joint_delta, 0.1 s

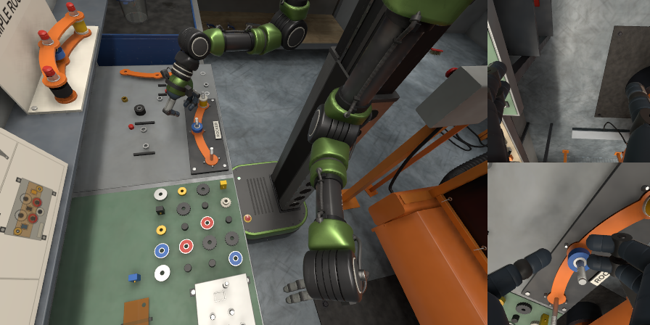R joints -19 -10 109 16 -62 155, 439 -72 90, 2 0 -100, -76 -65 -1, 34, tips 0 -26 129, 12 25 131, -12 25 131. L joints 64 -8 109 -40 -108 -77, 160 541 96, 3 8 -100, -100 7 -2, 126, tips 0 75 145, 12 -74 147, -12 -74 147. Torso joints 790. Base. Camera 417 519 702, -21 -49 -84, -97 20 12

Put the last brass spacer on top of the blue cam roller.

R585553439551499412495t500503500i500497500m500497500 B500500500
